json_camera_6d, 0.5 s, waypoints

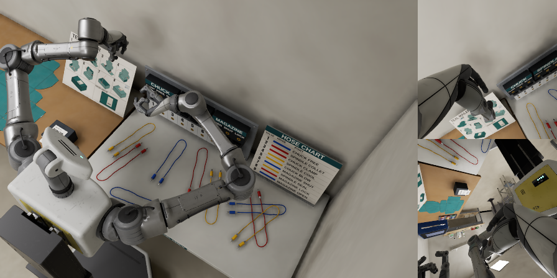R -271 -172 1498, -78 -61 14, -57 79 22, 11, tips 17 32 122, 18 70 124, 7 47 80, -11 43 71. L -368 -342 1601, -8 54 84, -52 69 -50, 11, tips 16 -31 122, 18 -70 124, 7 -47 80, -10 -44 72. Base. Camera 1715, 8 -54 -84
{"right": {"position": [-0.271, -0.172, 1.498], "rotation": [0.243, -0.091, 0.966, -0.574, 0.789, 0.219], "gripper": 0.011, "thumb": [0.017, 0.032, 0.122], "index": [0.018, 0.070, 0.124], "middle": [0.007, 0.047, 0.080], "ring": [-0.011, 0.043, 0.071]}, "left": {"position": [-0.368, -0.342, 1.601], "rotation": [0.850, 0.476, -0.224, -0.520, 0.694, -0.497], "gripper": 0.011, "thumb": [0.016, -0.031, 0.122], "index": [0.018, -0.070, 0.124], "middle": [0.007, -0.047, 0.080], "ring": [-0.010, -0.044, 0.072]}, "base": [0.000, 0.000, 0.000]}

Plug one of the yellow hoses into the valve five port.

{"right": {"position": [-0.308, -0.190, 1.653], "rotation": [-0.443, 0.875, 0.197, -0.673, -0.179, -0.718], "gripper": 0.011, "thumb": [0.016, 0.031, 0.122], "index": [0.018, 0.070, 0.124], "middle": [0.007, 0.047, 0.079], "ring": [-0.011, 0.043, 0.070]}, "left": {"position": [-0.368, -0.341, 1.601], "rotation": [0.850, 0.477, -0.224, -0.520, 0.694, -0.498], "gripper": 0.011, "thumb": [0.016, -0.031, 0.122], "index": [0.018, -0.070, 0.124], "middle": [0.006, -0.047, 0.081], "ring": [-0.010, -0.043, 0.071]}, "base": [0.000, 0.000, 0.000]}
